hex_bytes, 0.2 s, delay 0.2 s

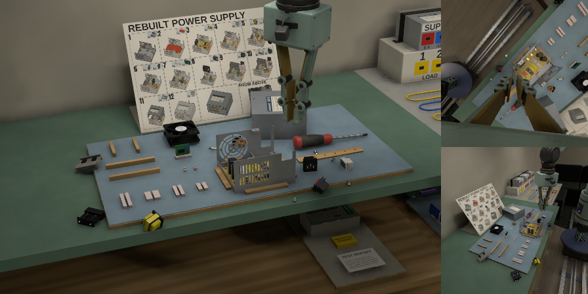R 142 634 1381, -1 100 0, -79 -1 61, 13. Base. Camera 816, -2 46 89, 100 3 0

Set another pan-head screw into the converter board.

8996FCA327FD7F4A5CEDB800800800
